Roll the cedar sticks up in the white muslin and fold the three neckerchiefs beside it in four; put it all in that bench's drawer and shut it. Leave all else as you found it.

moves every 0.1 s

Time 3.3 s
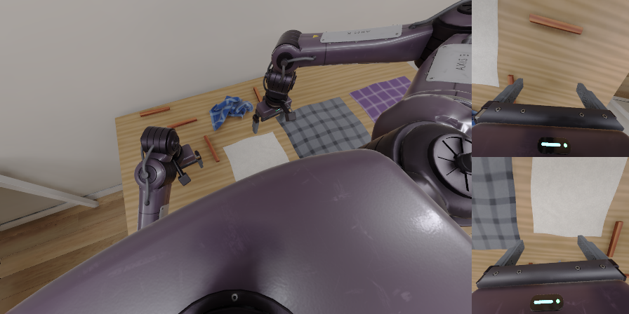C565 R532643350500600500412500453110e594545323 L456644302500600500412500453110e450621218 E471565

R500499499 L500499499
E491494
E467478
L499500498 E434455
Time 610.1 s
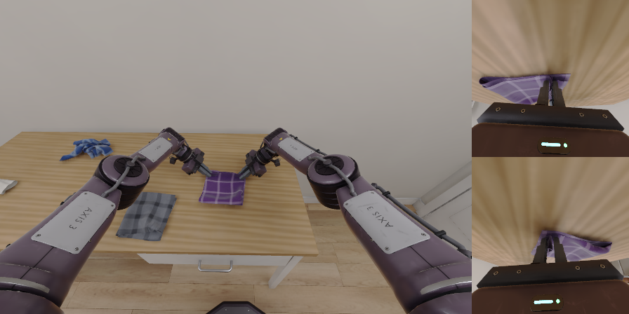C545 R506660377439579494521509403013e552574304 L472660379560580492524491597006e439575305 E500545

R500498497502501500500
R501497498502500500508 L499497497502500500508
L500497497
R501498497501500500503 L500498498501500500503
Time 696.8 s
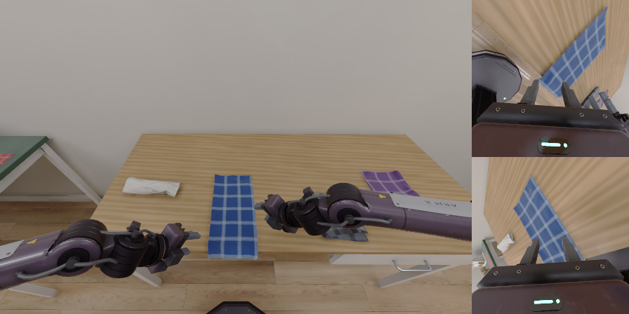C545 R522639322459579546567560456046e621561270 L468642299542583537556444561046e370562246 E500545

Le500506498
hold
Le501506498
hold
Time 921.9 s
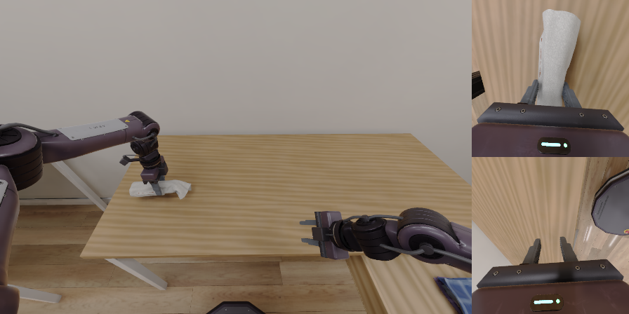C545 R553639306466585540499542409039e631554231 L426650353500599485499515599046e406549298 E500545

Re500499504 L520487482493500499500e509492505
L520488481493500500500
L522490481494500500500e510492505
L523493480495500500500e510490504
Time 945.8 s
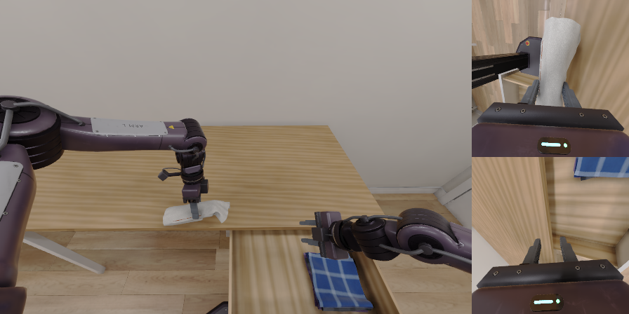C545 R553640306466585540499542409039e631555232 L467642324500594466499534594046e417541303 E500545

B498490501
B498490500
B498491500
B498491500
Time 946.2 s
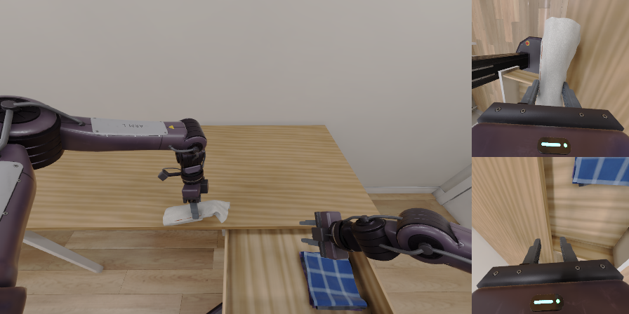C545 R553640306466585540499542409039e630555232 L467642324500594466499534594046e417541303 E500545

B499491500
B499492500
B499493500
B498494500
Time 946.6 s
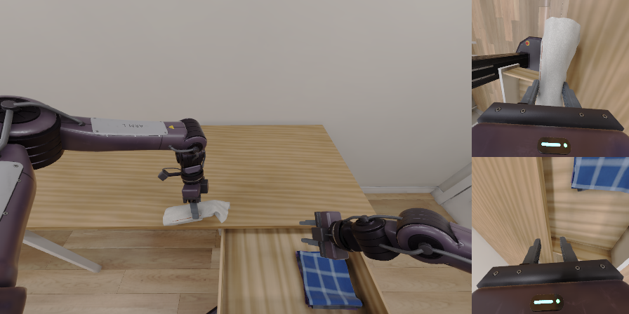C545 R553640306466585540499542409039e630555232 L467642324500594466499534594046e417541303 E500545

B499495500
B499496500
B500497500
hold
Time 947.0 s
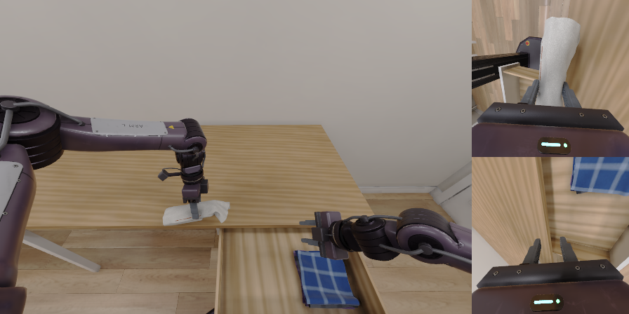C545 R553640306466585540499542409039e631555232 L467642324500594466499534594046e417541303 E500545

hold
B499499500
B499497500
B499496500
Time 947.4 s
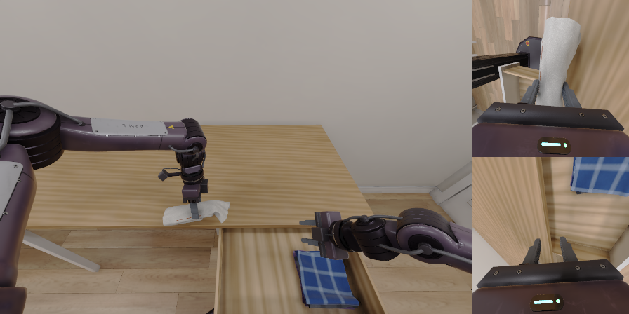C545 R553640306466585540499542409039e631555232 L467642324500594466499534594046e418541303 E500545

B499495500
B499494500
B499493500
B499492500
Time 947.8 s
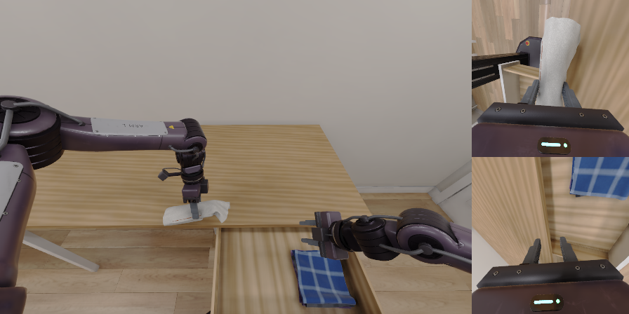C545 R553640306466585540499542409039e631555232 L467642324500594466499534594046e417541303 E500545

B498491500
B498490500
B498489500
B498488500
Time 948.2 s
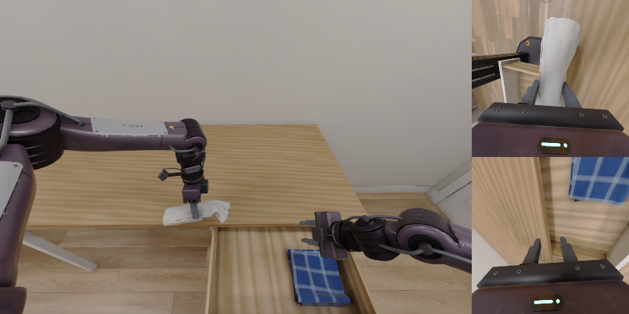C545 R553640306466585540499542409039e631555232 L467642324500594466499534594046e417541303 E500545

B497487500
B497487500
B497486500
B497485500
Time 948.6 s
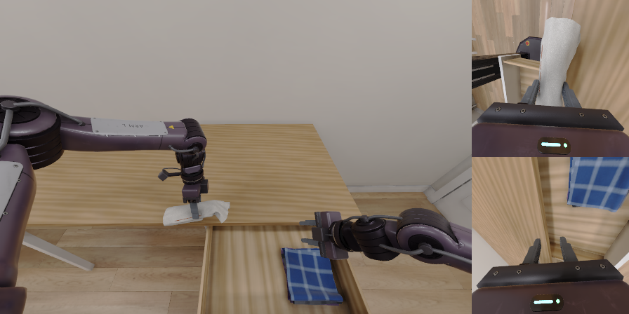C545 R553640306466585540499542409039e631555232 L467642324500594466499534594046e417541303 E500545

B497485500
B497485500
B497484500
B497483501
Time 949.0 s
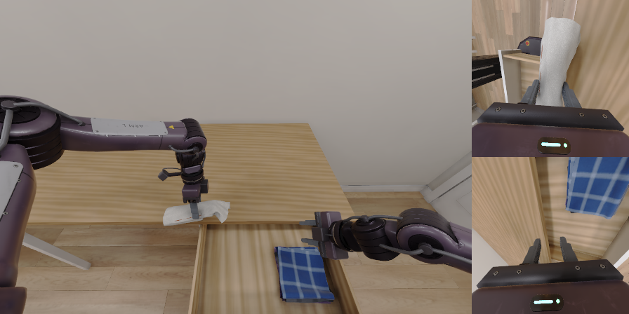C545 R553640306466585540499542409039e631555232 L467642324500594466499534594046e417541303 E500545

B497483501
B497484500
B497483500
B497483500
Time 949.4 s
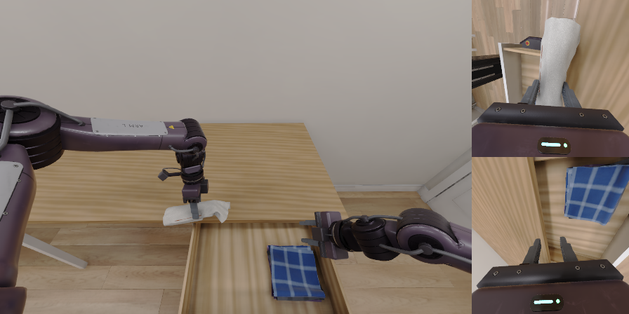C545 R553640306466585540499542409039e631555232 L467642324500594466499534594046e417541303 E500545

B497484500
B497484500
B497484500
B497484500
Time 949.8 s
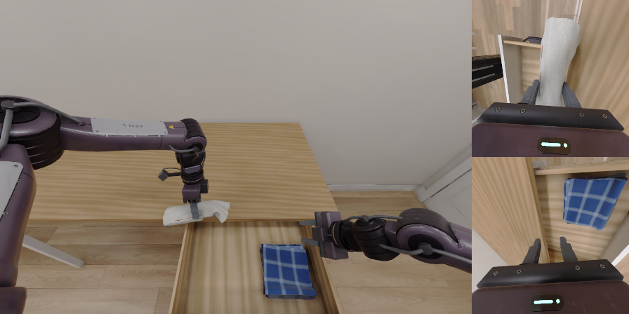C545 R553640306466585540499542409039e631555232 L467642324500594466499534594046e417541303 E500545

B497485500
B497485500
B497486500
B498486500
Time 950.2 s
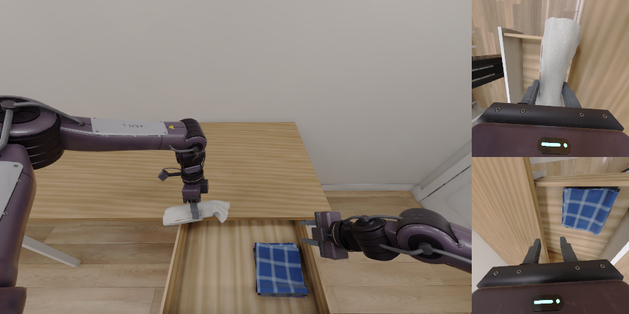C545 R553640306466585540499542409039e631555232 L467642324500594466499534594046e418541303 E500545

B498487500
B498488500
B498489500
B498490500
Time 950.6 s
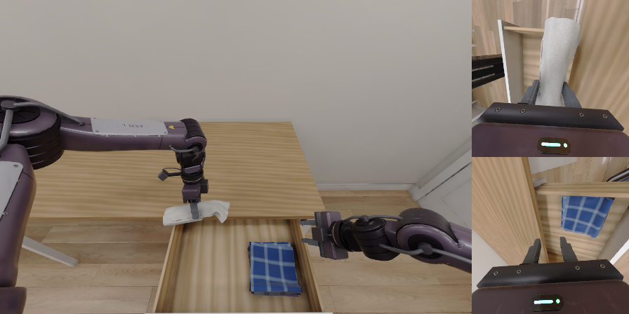C545 R553640306466585540499542409039e631555232 L467642324500594466499534594046e417541303 E500545

B498491500
B498492500
B498493500
B499494500
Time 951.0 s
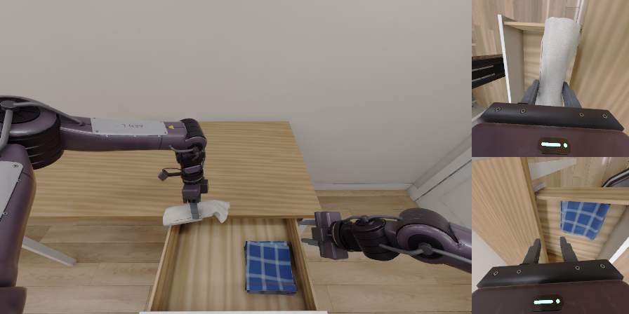C545 R553640306466585540499542409039e630555232 L467642324500594466499534594046e417541303 E500545

B499495500
B499496500
B500497500
hold
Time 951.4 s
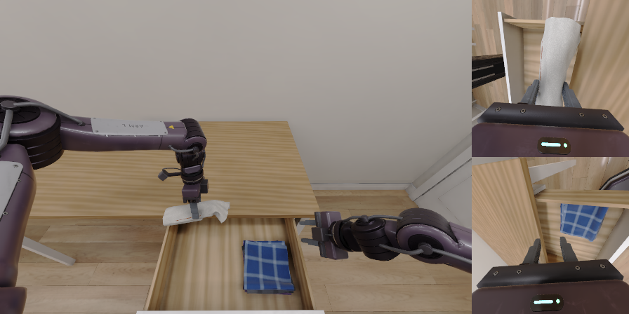C545 R553640306466585540499542409039e631555232 L467642324500594466499534594046e417541303 E500545

hold
hold
hold
hold
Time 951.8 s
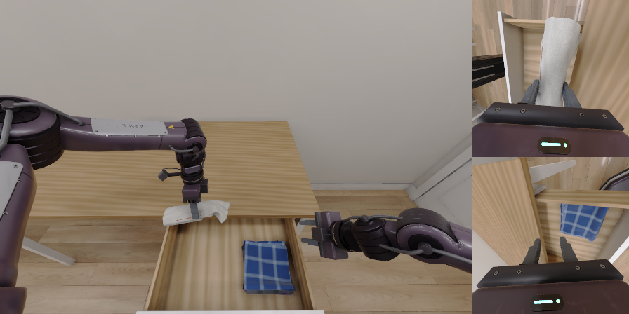C545 R553640306466585540499542409039e631555232 L467642324500594466499534594046e417541303 E500545

hold
hold
hold
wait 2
L500501496
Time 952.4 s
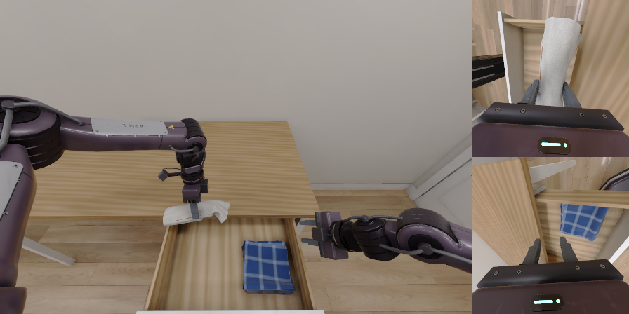C545 R553640306466585540499542409039e631555232 L467642324500594466499534594046e417541303 E500545

L501503492
L502507486
L502510481
L502511479
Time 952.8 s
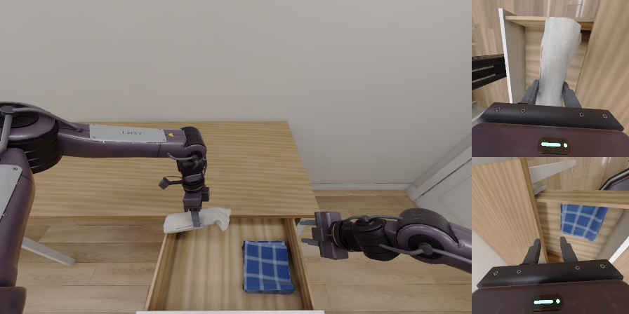C545 R553640306466585540499542409039e631555232 L468646317500594466499534594046e415543303 E500545

L503512478500501500500
L504513477
L503514477
L502515478
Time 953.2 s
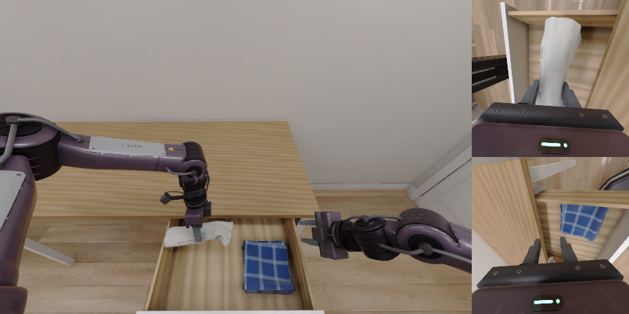C545 R553640306466585540499542409039e631555232 L470652308500594466500534594046e413547302 E500545

L501516479
L501518479499500500500
L500519479e503509501
L500519480e502510501
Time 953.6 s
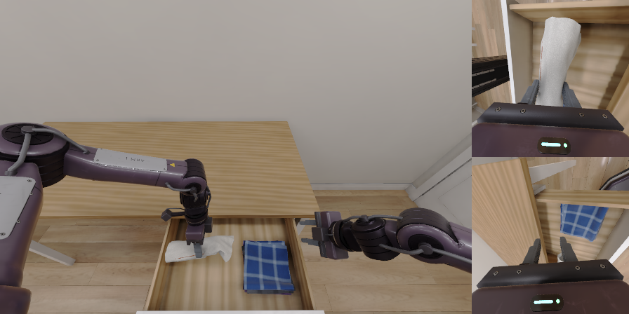C545 R553640306466585540499542409039e631555232 L471659300500594465499535594046e413552303 E500545

L500519481499500500500e501515500
L499520480e501516500
L499520481e502514500
L500520482499500499500e503513500
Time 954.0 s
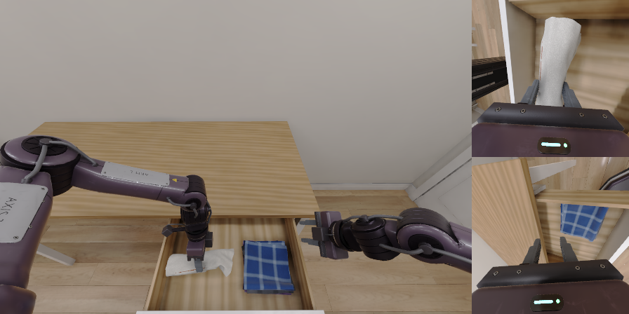C545 R553640306466585540499542409039e631555232 L471670290500593463499537593046e413559302 E500545

L499521481
L499520483499500500500
L499520487499500500500
L499520490498500500500
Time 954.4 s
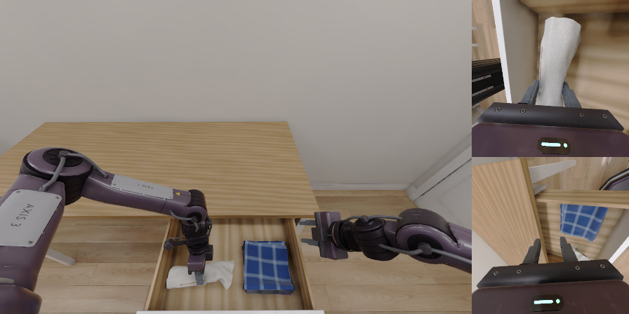C545 R553640306466585540499542409039e631555232 L471680284500592461499539592046e415565302 E500545

L500520493
L500518498499500500500
L499516503499500500500
L499514509
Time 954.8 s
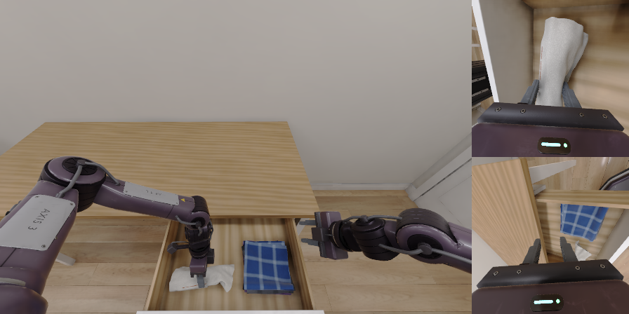C545 R553640306466585540499542409039e631555232 L471688284500591459499541591046e418571302 E500545

L499512513
L499510516501500500500
L499509516502500500500
L499509516503500500500
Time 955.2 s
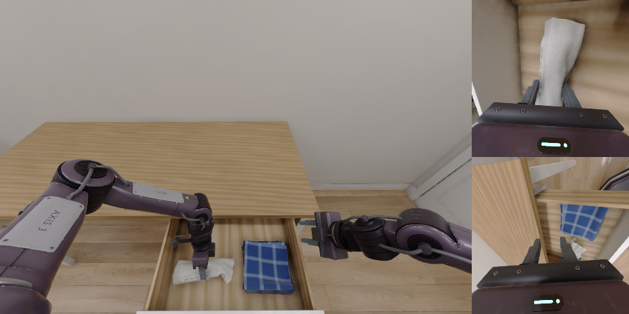C545 R553640306466585540499542409039e631555232 L471692291500592460499540592046e421574302 E500545

L499508516503500500500
L499507514504500500500
L499506512506500500500e498505498
L499504509507500500500e495505497
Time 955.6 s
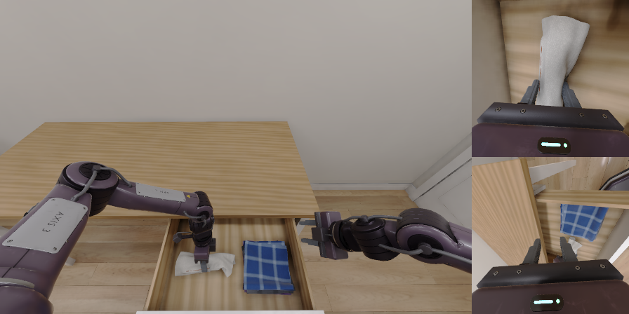C545 R553640306466585540499542409039e630554232 L471696298500595468499532595046e423575302 E500545

L498503506507500500500
L499503506506500499500
L500503506506500499500e495504497
L500502506506500500500e494505496
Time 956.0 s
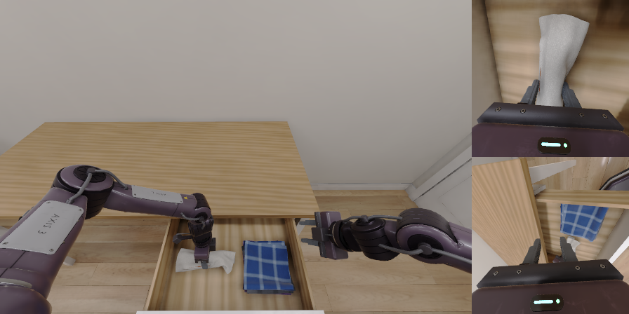C545 R553640306466585540499542409039e631555232 L471697301500597477499523597046e420577301 E500545

L499502506506500500500e495505497
L499502505506500500500
L499502505506500500500
L499501504506500500500
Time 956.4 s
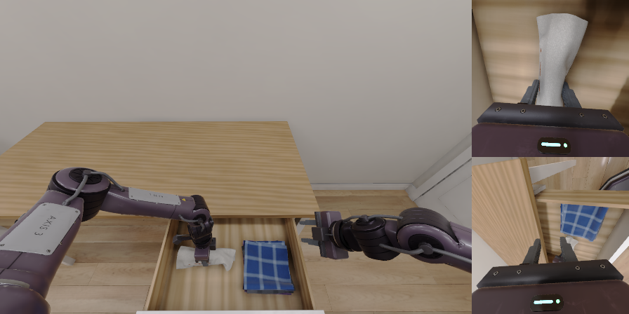C545 R553640306466585540499542409039e631555232 L471698304500599486499514599046e418577300 E500545

L499501504506500500500
L499502505506500500500
L499502504505500500500
L499502504505500500500
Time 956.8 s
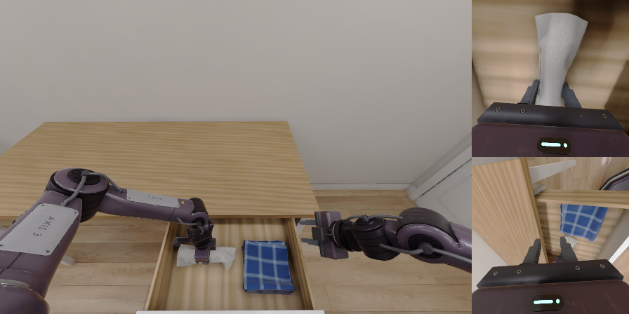C545 R553640306466585540499542409039e631555232 L471699306500600494499506600046e418578300 E500545

L499501504505501500500
L500501503505501499500
L500501503504500499500
hold
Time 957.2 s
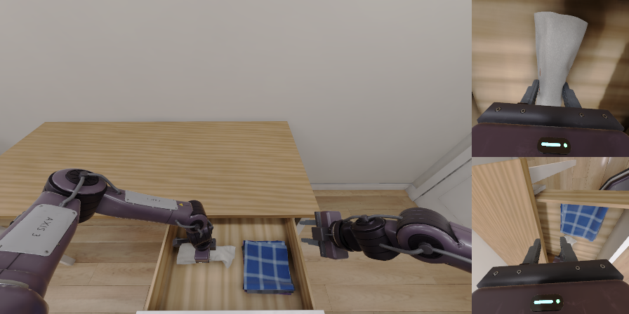C545 R553640306466585540499542409039e631555232 L471699307500600500500500600046e417578300 E500545

hold
hold
hold
hold
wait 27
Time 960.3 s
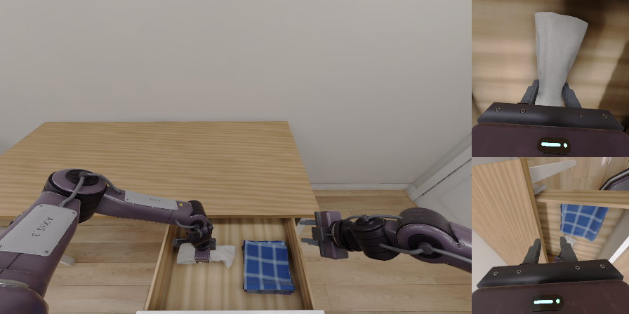C545 R553640306466585540499542409039e631555232 L471699307500600500500500600046e417578300 E500545

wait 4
L499500499500500500503
L499500499500500500509
hold
L499499499
hold
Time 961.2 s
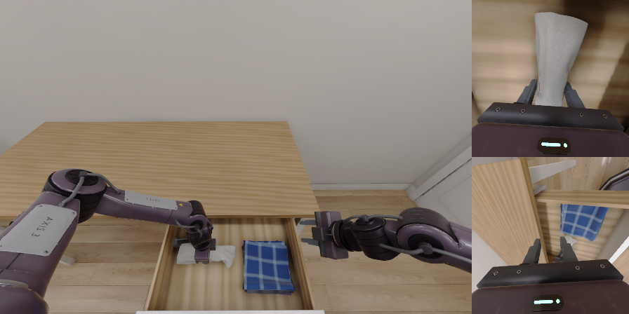C545 R553640306466585540499542409039e631555232 L471699307500600500500500600055e416578299 E500545

L500499500500500500506
hold
L499499499500500500506
L499499499
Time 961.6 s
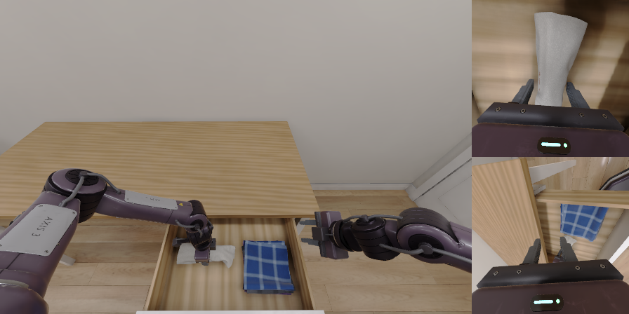C545 R553640306466585540499542409039e631555232 L471699307500600500500500600067e417578300 E500545

hold
hold
L499498499
hold
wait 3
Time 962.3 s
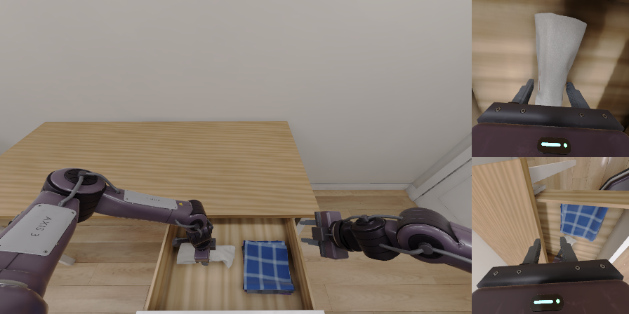C545 R553640306466585540499542409039e631555232 L471698307500600500500500600067e416577300 E500545

L500494499
L500487499
L499479500
L498473499
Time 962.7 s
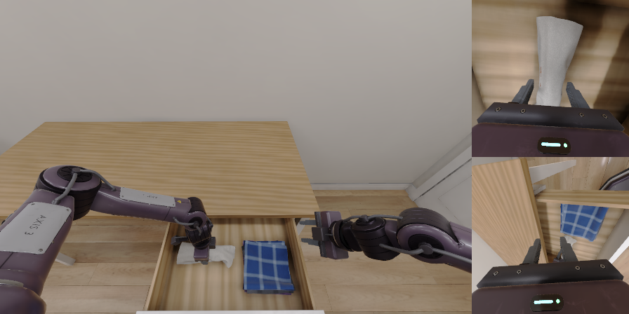C545 R553640306466585540499542409039e631555232 L471694307500600500500500600067e414574300 E500545

L496468498500500499500e486480499
L492463497500500497500e479474496
L488459496500500496500
L483457494500500495500
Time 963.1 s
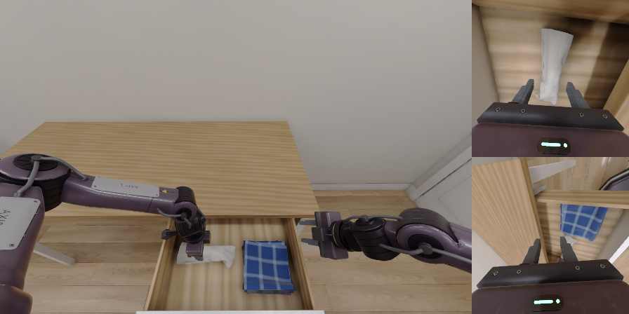C545 R553640306466585540499542409039e631555232 L467677306504600500500500600067e405564297 E500545

L479457493500500494500
L474460493500500494500
L469464493500500495500
L465467494500500496500e464483457
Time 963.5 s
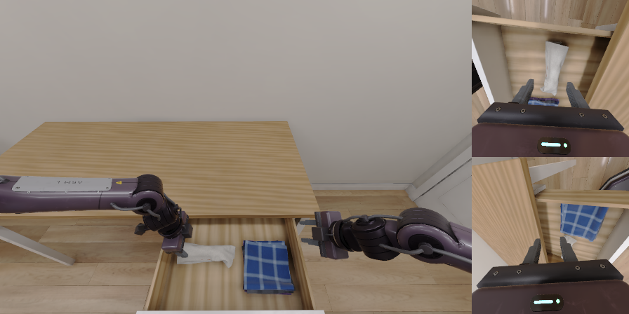C545 R553640306466585540499542409039e631555232 L457659304512599501499499600067e386554283 E500545

L462470494499500496500e466485451
L461473493499500496500e470490448
L462475493500500496500
L467477494500500497500
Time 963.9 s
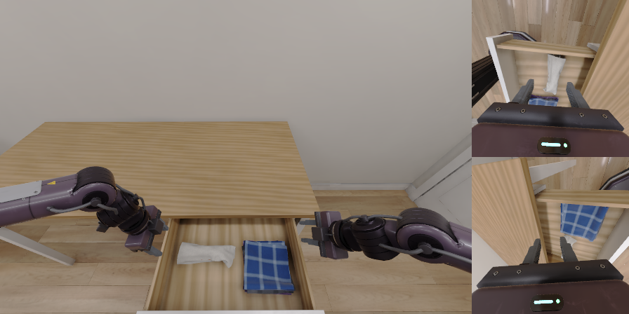C545 R553640306466585540499542409039e631555232 L440646302519598501499499600067e373550259 E500545

L477483496499500498500
L486490498
L494496499500500500500
L498498499
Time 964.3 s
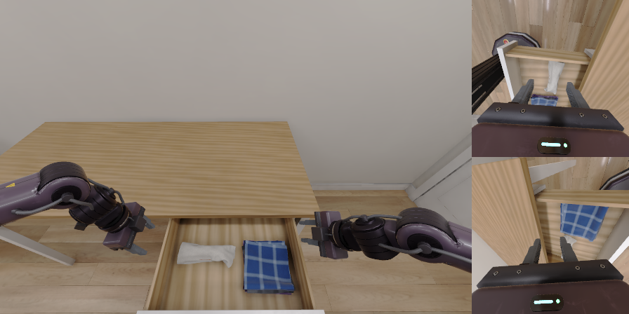C545 R553640306466585540499542409039e631555233 L433642301521598500499500600067e370551250 E500545

L500499499
hold
hold
hold
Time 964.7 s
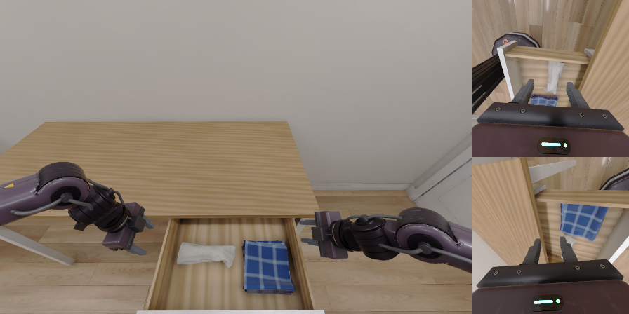C545 R553640306466585540499542409039e631555233 L433641301521598500499500600067e370551250 E500545

R495503497501500500500
R489509494503499501503
R480517489505498503500
R473523484507497503500
